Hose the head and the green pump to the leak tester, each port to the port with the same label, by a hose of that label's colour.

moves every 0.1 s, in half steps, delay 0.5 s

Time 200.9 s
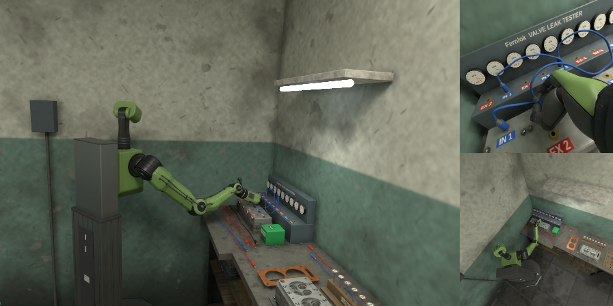C510 R548653711525562574594502467001t517536606i519558609m507545562r490543556e459639633

hold
hold
hold
hold
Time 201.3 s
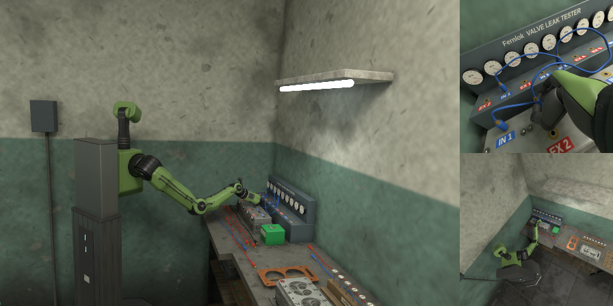C510 R548653711524563574594505465001t517536606i519558609m507545562r490543556e459639634

hold
R499504496500504504500t504525483i505475480
R499500496501506508500t503520487i504480485m500499502r500499502
R497496493500506506500t502507497i501494494m500499506r500499505
R494492485499504503500t501493500i499507498m500499510r500500507
R490482474497504499500t500490501i498509499m499501507r500498508
R489468466497504497500t500489501i498509500m499500506
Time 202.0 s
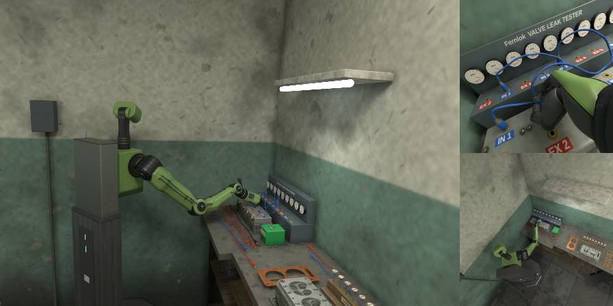C510 R548653711524563574594505465001t517536606i519558609m507545562r490543556e459639634

R489454466493502494500t500495501i499505501m500500502
R489442468487498490500t500499500i500501500
R486430471474488482500m500499501
R481426473458478476500i500499500
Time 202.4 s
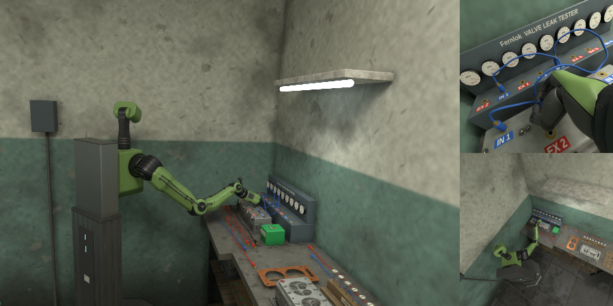C510 R547652708525563573592507462008t517531606i518564607m506544571r490542563e460639632

R477436481449470475500
R477452490447466476500
R475468497449464475500
R472478500449464475500
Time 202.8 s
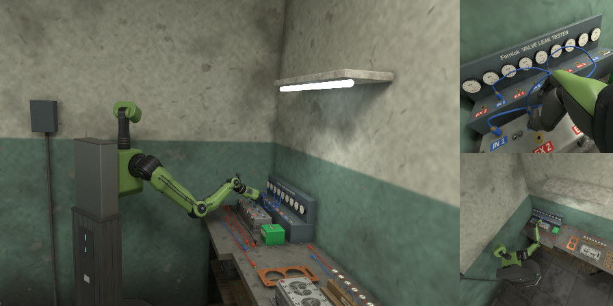C510 R545641701529568567593496464015t517526607i517568608m506544574r490540566e461639626

R470488505450462477500
R466494511452462476500
R461504515452460476500
R459514521454458475500
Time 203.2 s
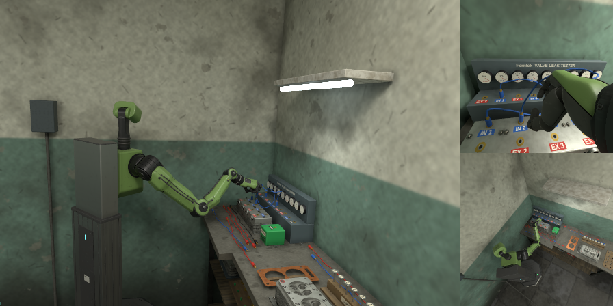C510 R540631697530584546595471492015t517526606i517568608m506543574r490540566e463637626

R460520524454458475500
R465524527455458473500
R474528527455458473500
R483532528455460473500
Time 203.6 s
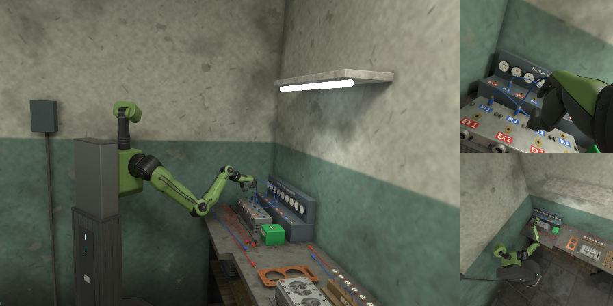C510 R533630698535590524586459529015t517526606i517568608m506543574r490540566e461639628

R498530527454462471500
R512530525455462468500
R527530524454464466500
R539532521453466467500
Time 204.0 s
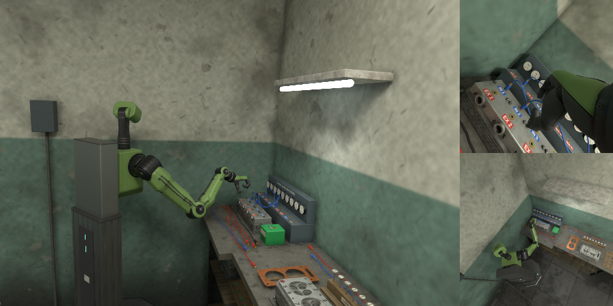C510 R527634702548588507564460565015t517526606i517568608m506543574r490540566e456643631

R555536519452468465500
R569544516454472466500
R563542507469482476500
R547532499484492487500
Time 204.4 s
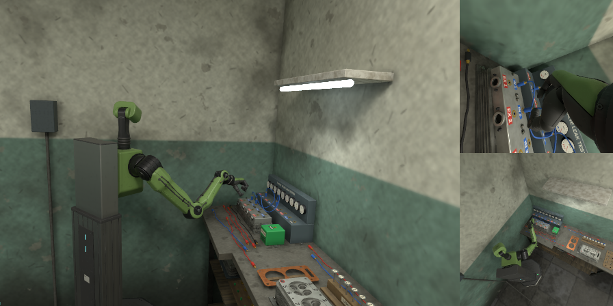C510 R530640706566575495536474590015t517526606i517568608m506543574r490540566e454644635

R525516497
R510506498
R502500499500500500500
R500500500
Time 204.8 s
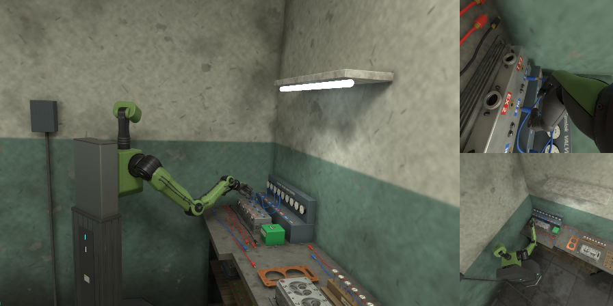C510 R543648709581557489515497599015t517526606i517568608m506543574r490540566e456640639

hold
hold
hold
R508502499
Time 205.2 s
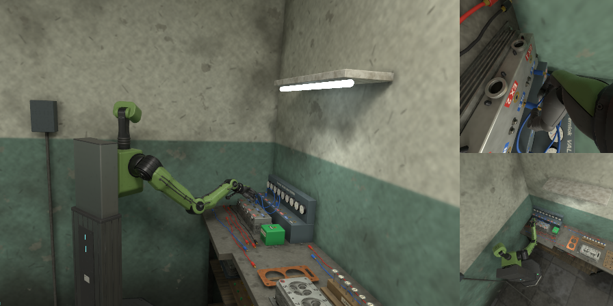C510 R546650709583555488515500599015t517526606i517568608m506543574r490540566e456639639

R516504496500502500500
R517502495
R514502497
R508500499499500498500
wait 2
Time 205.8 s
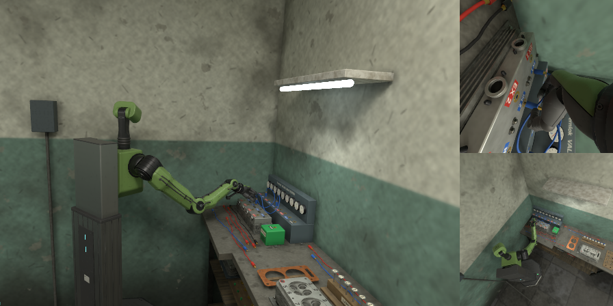C510 R548650708583555488515500599015t517526606i517568608m506543574r490540566e457639639

Rt500504500i500496500
Rt501505500i501495500
Ri501495500
Ri501495500
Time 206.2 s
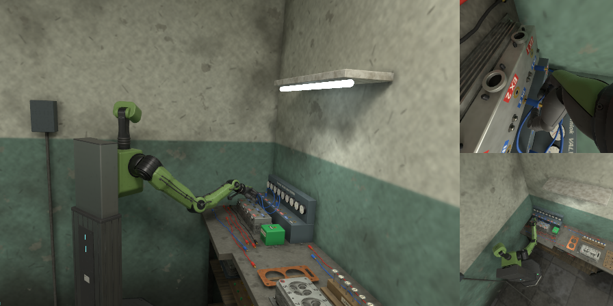C510 R550650708583554487515500599015t517526606i517568608m506543574r490540566e458638640

Rt500502500i501495500
Ri500495500
Rt499503500i500495500
Rt500498500i500497500
Rt501511495i502489494m500500498r500500499
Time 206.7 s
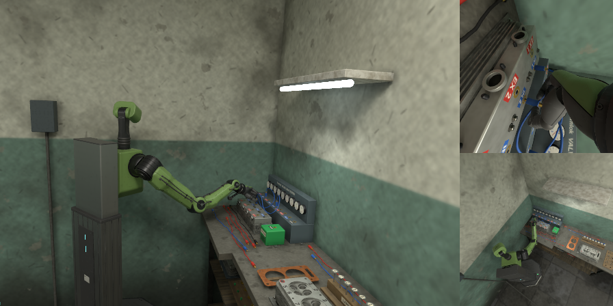C510 R550650708583554487515500599007t518530607i518563608m506543574r490540566e458638640

Rt503522487i505480485m500500497r500500497
Rt504529481i506475479m500500497
Rm500500497r500500497
Rt504527481m500500497r500500497
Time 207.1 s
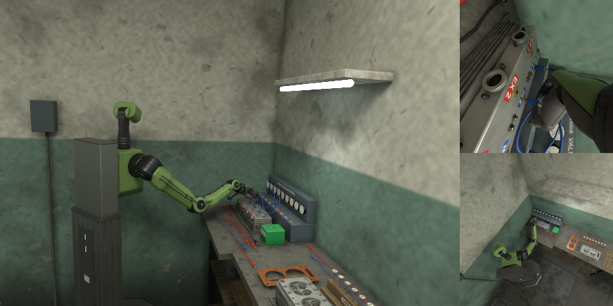C510 R550650708583554487515500599003t517532607i518558609m506543574r490540566e458638640

Rt503526482i506474479m500500497
Rt503522486i505477483m500500497r500501497
Rt502518489i504480486m500500497
Rt502517490i504481488m500500497r500501497
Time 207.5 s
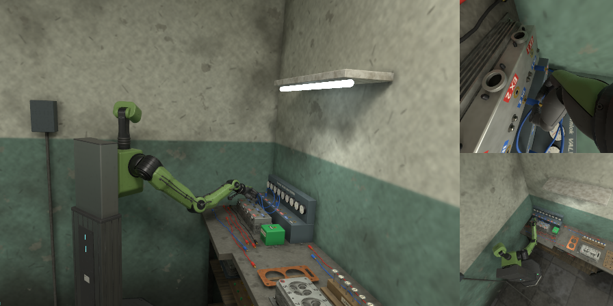C510 R550650708583554487515500599001t518534606i518557609m506543571r490540563e458638640

Rt501514492i503484490m500500497
Rt502517490i504481487r500501498
R499502503m500501498
R497506503t502518489i504480486r500501499
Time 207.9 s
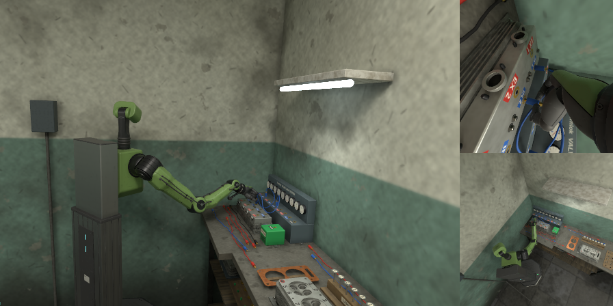C510 R550650708583554487515500599000t518535606i518557609m506543567r490541559e458638640

R497510503504500500500t502519489m500502499r500501499
R498516501506500500500t503521487i505478484
R499520498510500498500t504523485i505476482
R500526496510500498500t505525482i506474479
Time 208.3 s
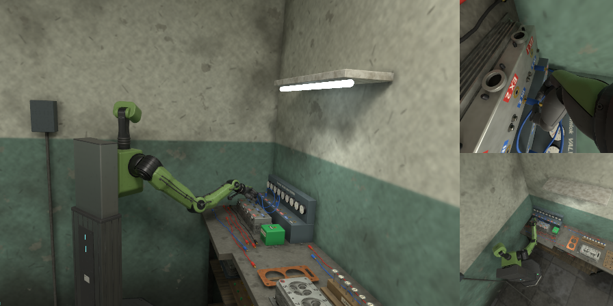C510 R550650708583554487515500599000t518535606i518557609m506543564r490542557e458638640

R500530496511502500500t506527480i507472477
R502534495509502501500i507472476
R505538496509500501500t507527480
R505540496507500502500
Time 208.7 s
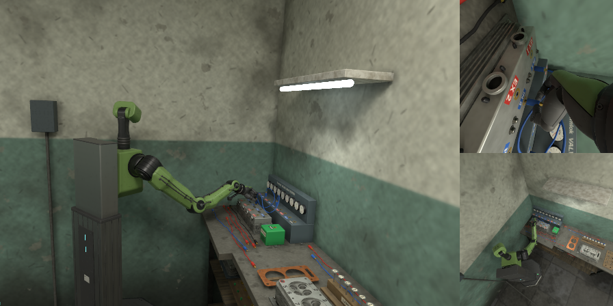C510 R549651709584554489515496599001t516535606i518557609m506545562r490543556e457639639

R500532496511500500500
R499532496512500502500
R499534496507500502500
R501534497499500503500
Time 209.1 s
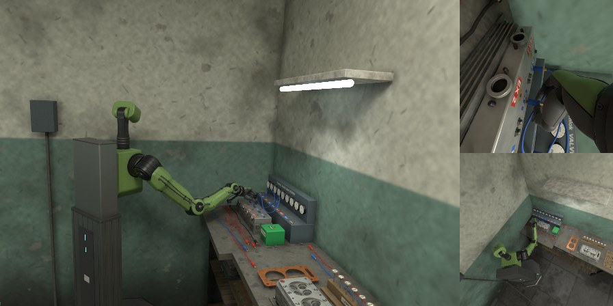C510 R549652708585553493516487598001t514536606i518558609m506546562r490543556e456641636

R506534498487500505500
R509534501480500508500
R508534499487500505500
R506534498497500503500
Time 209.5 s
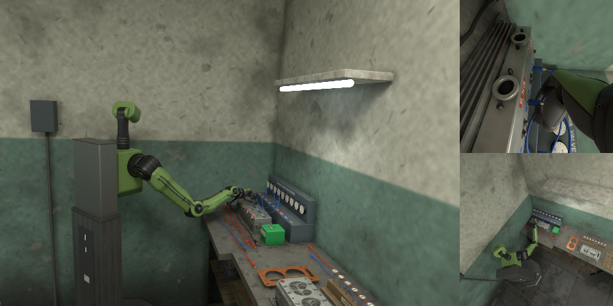C510 R549653708585552498515478596000t512537605i518559609m506546562r490543556e456643634

hold
hold
R504524500487500505500
R503514503479500506500
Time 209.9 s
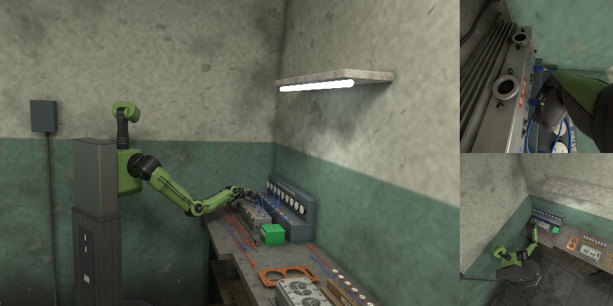C510 R549653708585553494516485598000t513537605i518559609m506546562r490543556e456641636

R504504505477498507500
R502498506481498505500
R501494504486498503500
R501494502
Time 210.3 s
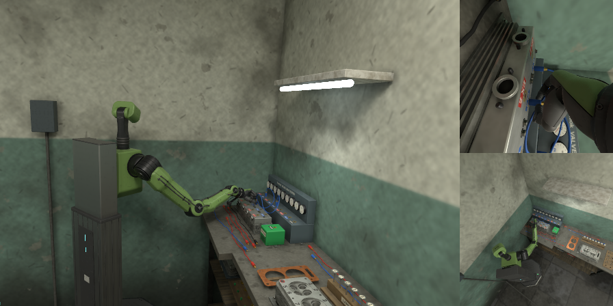C510 R549653708585552495516484597000t513537605i518559609m506546562r490543556e456641636

R501494502
hold
hold
Rt505524483i506474480m500499501r500500501
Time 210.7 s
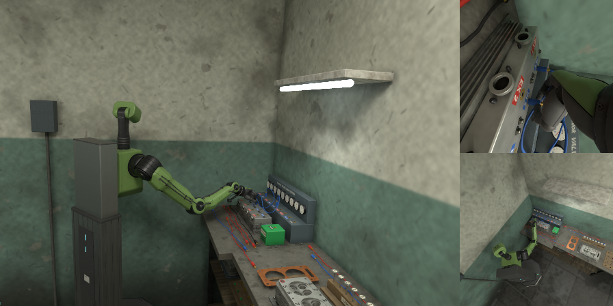C510 R549653708583554488515499599001t515536606i518558608m506546562r490543556e457638640

Rt503513493i503486491m500499505r500498504
Rt502496499i500503498m500500507r500497507
Rt501490501i499510499m500499510r500499506
Rt500489502i498511500m500499508r500499506
Rt500493501
Rt500498499i500502500m500500503
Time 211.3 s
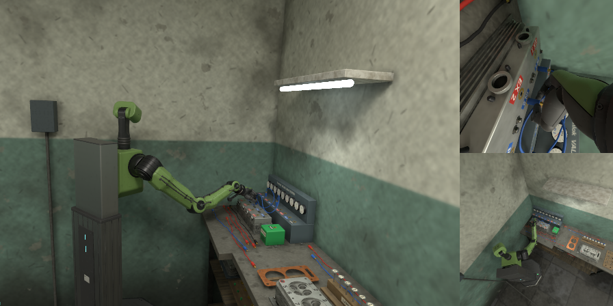C510 R549652708583554487515500599000t516536606i518558609m506545563r490543556e457638640

Rt500501499i500499500r500500501
R496498501
R490496502m500501500
R482488503
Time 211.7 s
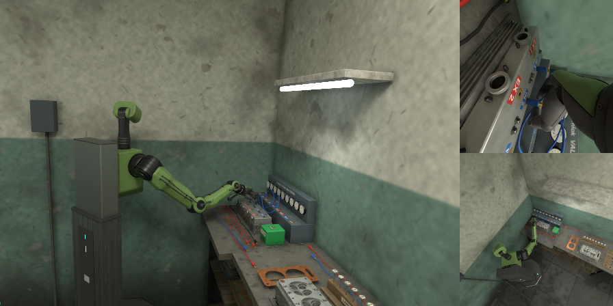C510 R549652709583554487515500599015t517526607i517568608m506543574r490540564e457638640

R471478503501498502500m500500499
R463468504m500500499
R458462504501500504500
R447468491504502509500
R427486469507508517500
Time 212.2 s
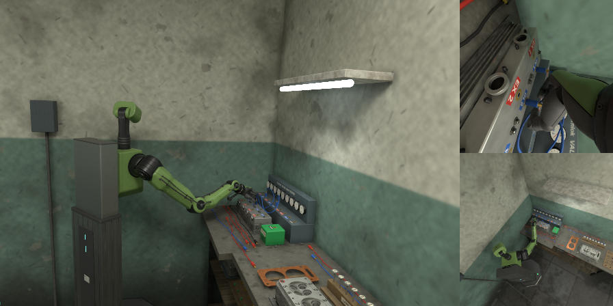C510 R548651709583554488515500599015t517526606i517568608m506544576r490540566e457639640

R420508445508514520500
R430522427509520522500
R452522411509526518500
R475510398509528512500
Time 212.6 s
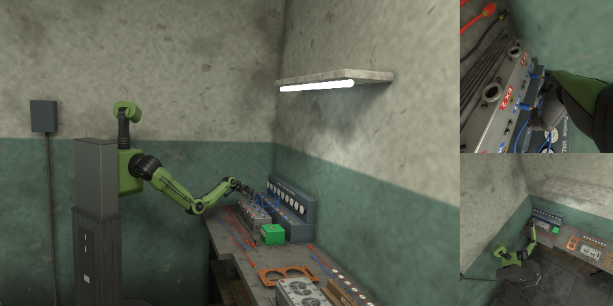C510 R540644710582556489514499599014t517526606i517568608m506544575r490540566e455641639

R488500406507526506500
R489500429506520504500
R490502459503512503500
R495502483
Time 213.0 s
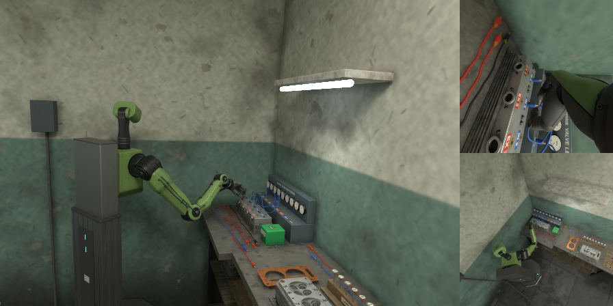C510 R525647698572568484525496597014t517526606i517568608m506544575r490540566e451649627

hold
hold
hold
hold
